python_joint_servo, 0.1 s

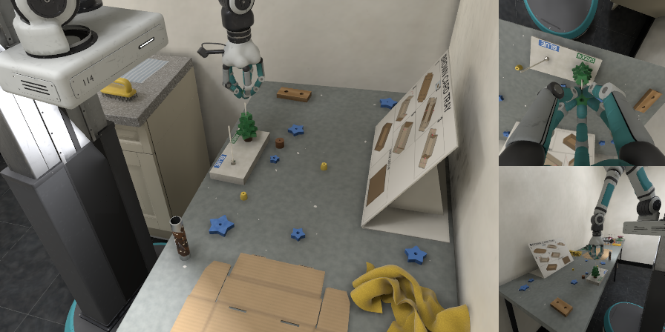R joints -54 34 127 0 20 -7, 293 327 987, 0 0 -100, 48 88 -1, 16, tips 0 -16 146, 15 -5 146, 10 13 146, -10 13 145, -15 -5 146. Torso joints 867. Base. Camera 818 -552 1568, -40 66 -64, 88 46 -7
arm.servo_j([-0.950, 0.586, 2.212, 0.002, 0.347, -0.119])
arm.gripper.move(0.016)
arm.move_thumb(0.000, -0.016, 0.146)
arm.move_index(0.015, -0.005, 0.146)
arm.move_middle(0.010, 0.013, 0.146)
arm.move_ring(-0.010, 0.013, 0.145)
arm.move_little(-0.015, -0.005, 0.146)
torso.move(0.867)
base.move(0.000, 0.000, 0.000)

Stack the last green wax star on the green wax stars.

arm.servo_j([-0.951, 0.639, 2.198, 0.002, 0.306, -0.118])
arm.gripper.move(0.002)
arm.move_thumb(0.000, -0.012, 0.144)
arm.move_index(0.009, -0.003, 0.142)
arm.move_middle(0.006, 0.008, 0.142)
arm.move_ring(-0.007, 0.009, 0.143)
arm.move_little(-0.008, -0.004, 0.142)
